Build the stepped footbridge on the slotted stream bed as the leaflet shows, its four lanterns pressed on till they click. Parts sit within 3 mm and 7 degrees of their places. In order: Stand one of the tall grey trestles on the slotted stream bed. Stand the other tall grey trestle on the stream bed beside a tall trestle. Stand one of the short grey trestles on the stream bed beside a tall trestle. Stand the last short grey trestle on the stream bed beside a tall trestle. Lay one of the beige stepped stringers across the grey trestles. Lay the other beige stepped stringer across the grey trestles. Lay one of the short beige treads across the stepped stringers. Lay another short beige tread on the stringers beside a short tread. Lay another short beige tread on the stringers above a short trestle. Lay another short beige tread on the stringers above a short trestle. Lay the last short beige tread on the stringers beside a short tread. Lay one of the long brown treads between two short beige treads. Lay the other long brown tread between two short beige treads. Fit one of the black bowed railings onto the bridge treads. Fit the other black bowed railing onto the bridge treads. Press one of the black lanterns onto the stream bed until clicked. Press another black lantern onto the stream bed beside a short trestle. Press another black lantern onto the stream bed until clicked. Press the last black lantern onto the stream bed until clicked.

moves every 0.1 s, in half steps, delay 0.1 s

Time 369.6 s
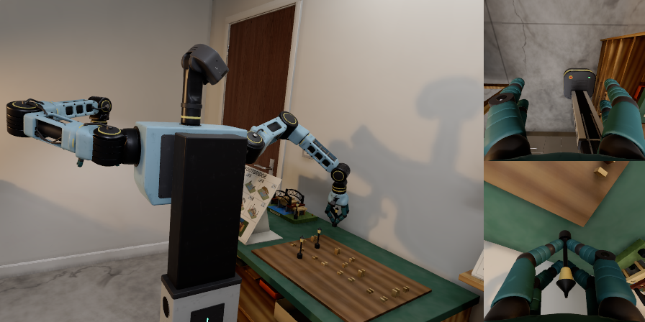C511 R620619596514597521417500556002t519492631i519510631m481504631r481493630e548523595 L372573562500600500586500552112t519566631i519434631m481434631r481566631e348529490

R479490625503550500500
R479490625502550501500
R480490624502550501500
R479490625502550501500
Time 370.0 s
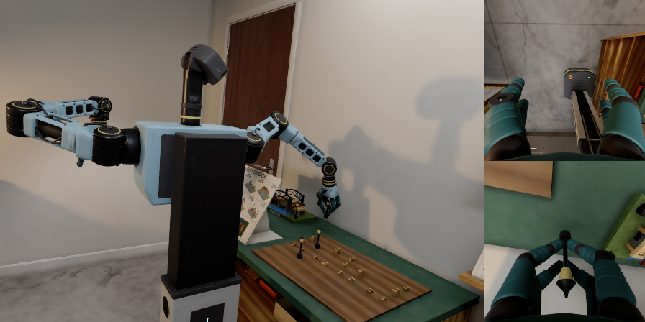C511 R617617616519597516436500577002t519492631i519510631m481504631r481493630e540526600 L372573562500600500586500552112t519566631i519434631m481434631r481566631e348529490

R480490624501550498500
R481494619501548498500
R481502609503544500500
R484518587503536500500
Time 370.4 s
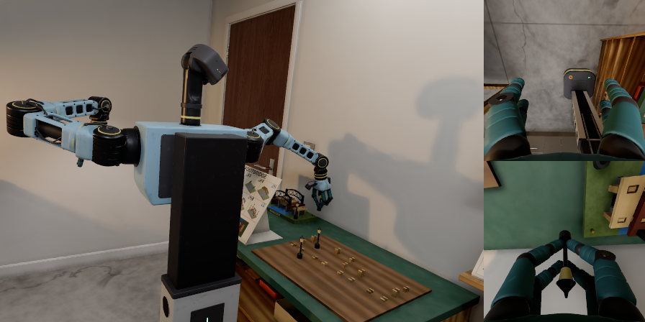C511 R614616637523597510459501591002t519492631i519510631m481504631r481493630e536536603 L371573562500600500586500552112t519566631i519434631m481434631r481566631e348529489

R488534561503528500500
R494538535
R498534513
R500526503
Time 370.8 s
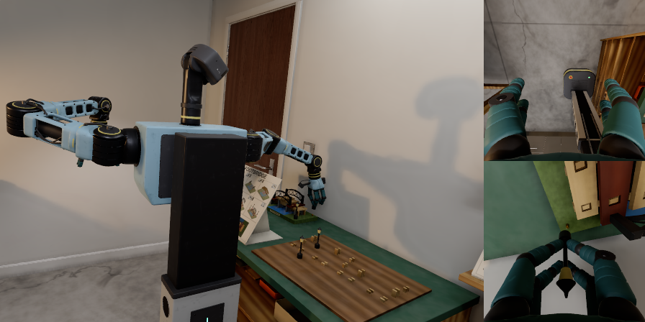C511 R612622647525597507473500596002t519492631i519510631m481504631r481493630e538545602 L372573562500600500586500552112t519566631i519434631m481434631r481566631e348529489

R498518499
R500510497
R500506497
hold
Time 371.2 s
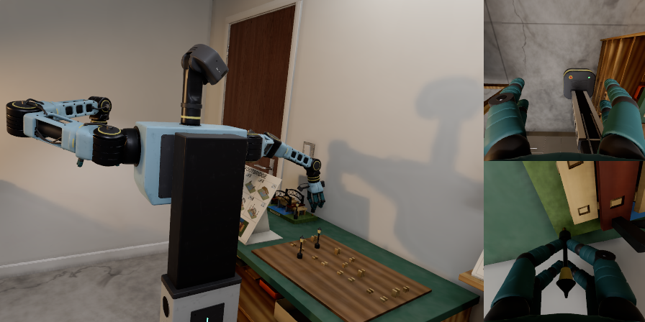C511 R612624648525597507473500596002t519492631i519510631m481504631r481493630e539547602 L371573562500600500586500552112t519566631i519434631m481434631r481566631e348529489

hold
hold
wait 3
R499496494
hold
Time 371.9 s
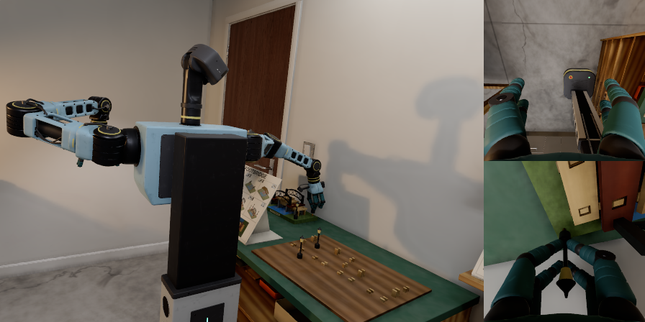C511 R612625647525597507473500596002t519492631i519510631m481504631r481493630e539547602 L372573562500600500586500552112t519566631i519434631m481434631r481566631e348529489

hold
R500496497
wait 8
R500500497
R500504497499500502500
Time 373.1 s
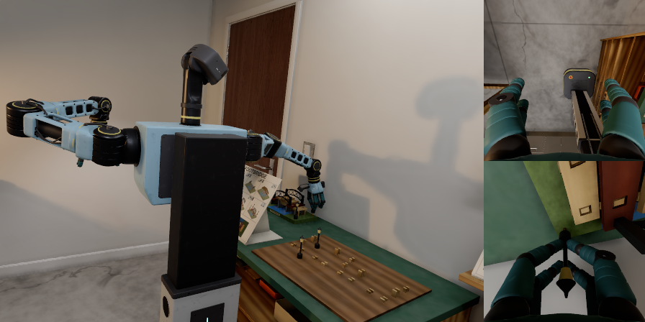C511 R612625647525597507473500596002t519492631i519510631m481504631r481493630e539546602 L372573562500600500586500552112t519566631i519434631m481434631r481566631e348529489

R498508496
R498510496
R498512496
R500512497
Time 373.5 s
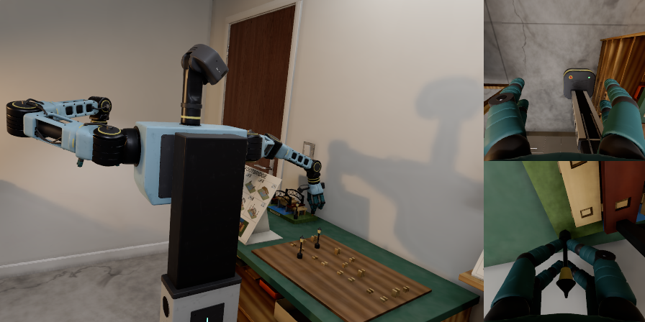C511 R612627647524597507473500596002t519492631i519510631m481504631r481493630e540548602 L372573562500600500586500552112t519566631i519434631m481434631r481566631e348529489

R500512497
R500514497
R500514497
R500514497
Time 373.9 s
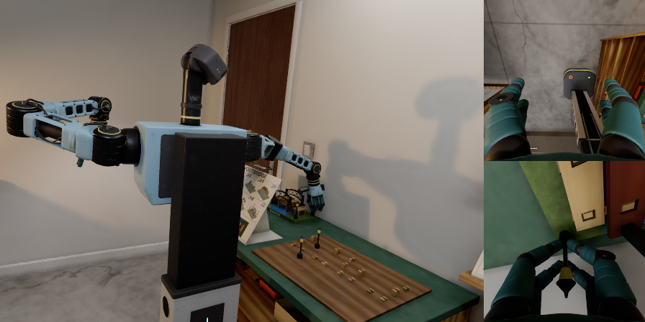C511 R612629647524597507473500596002t519492631i519510631m481504631r481493630e541550601 L372573562500600500586500552112t519566631i519434631m481434631r481566631e348529489

R500514497
R500518497
R500522497
hold
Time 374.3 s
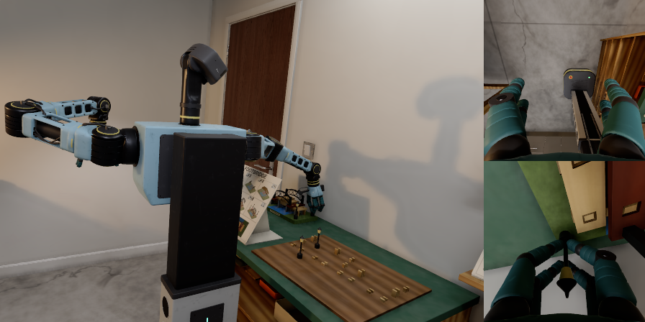C511 R612629647524597507473500596002t518492631i519511631m481504631r481493630e541550601 L371573561500600500586500552112t519566631i519434631m481434631r481566631e348529490

R501522498
R503502500
hold
hold
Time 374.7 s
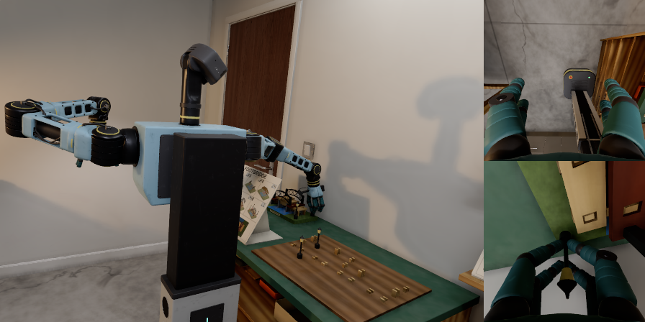C511 R612629647524597507473500596002t518492631i519511631m481504631r481493630e542550601 L371574562500600500586500552112t519566631i519434631m481434631r481566631e348529490

hold
hold
hold
R500498497
R500494497502500501500
